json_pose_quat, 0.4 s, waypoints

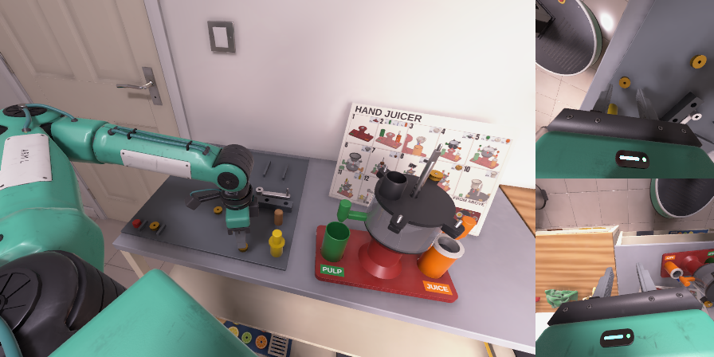R 545 -390 361, 0 0 -100, -50 87 0, 43. L 382 322 72, 0 0 -100, 74 67 0, 44. Base. Head 36 40. Camera 123 50 565, 62 45 -64, 59 -81 0
{"right": {"position": [0.545, -0.390, 0.361], "rotation": [0.001, 0.257, -0.966, -0.001], "gripper": 0.043}, "left": {"position": [0.382, 0.322, 0.072], "rotation": [0.001, -0.404, -0.915, 0.001], "gripper": 0.044}, "base": [0.000, 0.000, 0.000], "head": [0.630, 0.698]}

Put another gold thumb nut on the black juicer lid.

{"left": {"position": [0.382, 0.320, 0.023], "rotation": [0.000, -0.404, -0.915, 0.001]}, "head": [0.629, 0.698]}
